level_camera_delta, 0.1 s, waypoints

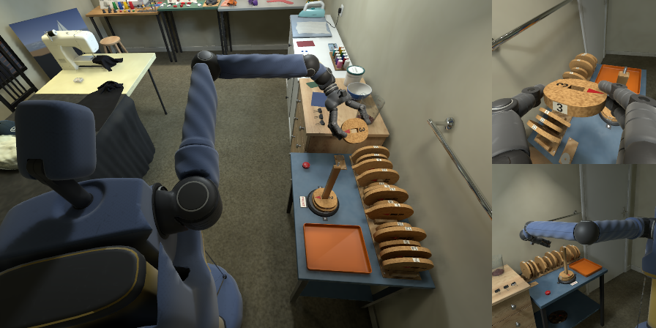R 429 681 747, 45 52 -73, -89 29 -34, 99, tips 0 -62 177, 15 53 179, -15 65 178. Base. Camera 1060, -4 77 64, 100 5 0

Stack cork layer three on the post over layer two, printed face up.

R422513381434517510485t500515500i500496500m500481500 B500500500
